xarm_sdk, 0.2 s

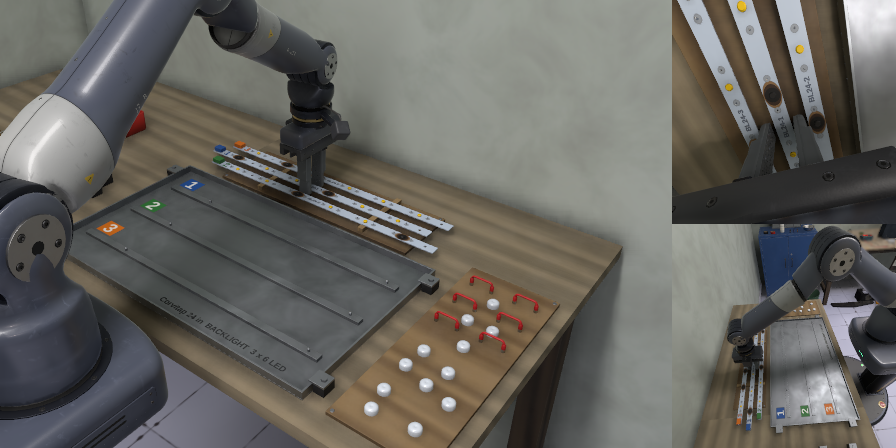R 649 85 17, 0 1 -100, -100 1 0, 24. Base. Camera -195 -599 640, 67 50 -55, 60 -80 1
arm.set_servo_cartesian([649.1, 85.5, 17.2, -179.9, 0.6, -90.6])
arm.set_gripper_position(182)
base.move(0.0, 0.0, 0.0)

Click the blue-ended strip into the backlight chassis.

arm.set_servo_cartesian([649.1, 85.4, 17.3, -179.9, 0.6, -90.6])
arm.set_gripper_position(0)
